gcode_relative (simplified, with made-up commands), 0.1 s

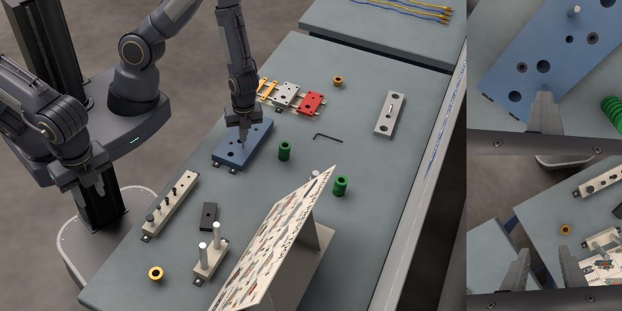R 459 -198 349, 0 0 -100, 2 100 0, 35. L 349 347 79, 0 1 -100, 52 85 1, 0. Base. Camera 1139 -385 1165, -51 44 -74, 66 75 0

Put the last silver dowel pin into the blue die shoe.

G4 P0
